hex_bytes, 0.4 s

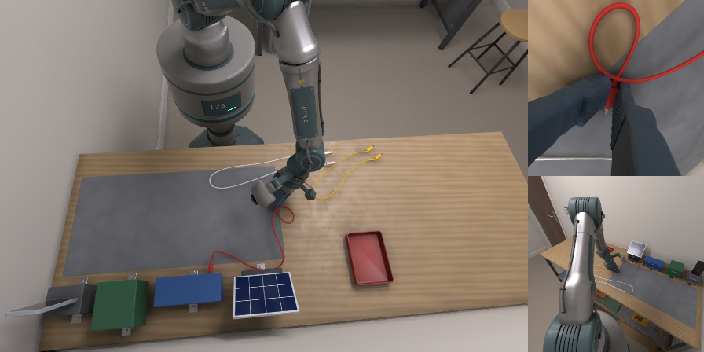R 59 841 270, -33 90 -29, -67 -44 -59, 8. Base. Camera 852, 3 91 40, 100 -4 0

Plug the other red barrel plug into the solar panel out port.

80C8427C3800800800E9B800800800
